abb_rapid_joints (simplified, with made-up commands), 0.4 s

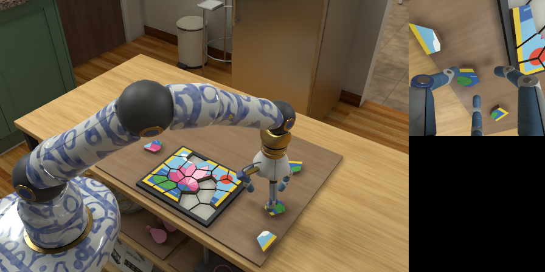R joints 70 46 43 87 -33 61 -58, 436 -368 58, 1 3 -100, 78 63 3, 73, tips 0 -44 146, 39 22 147, -39 22 147. Torso joints 504. Base. Camera -230 -684 828, 62 48 -62, 60 -80 -2
MoveAbsJ [70.4,45.7,43.0,87.0,-33.4,60.8,-58.4], v10, fine, tool0;
g_MoveTo 73.0;
Set_thumb [0.0,-44.3,146.2];
Set_index [38.7,22.1,146.6];
Set_middle [-38.6,22.3,146.7];
Set_torso [504.2];
Set_base [0.0,0.0,0.0];

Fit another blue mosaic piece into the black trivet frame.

MoveAbsJ [67.8,48.6,39.1,81.9,-33.5,61.6,-51.9], v80, fine, tool0;
g_MoveTo 73.1;
Set_thumb [0.0,-44.0,146.2];
Set_index [39.1,22.0,146.7];
Set_middle [-38.6,21.7,146.7];
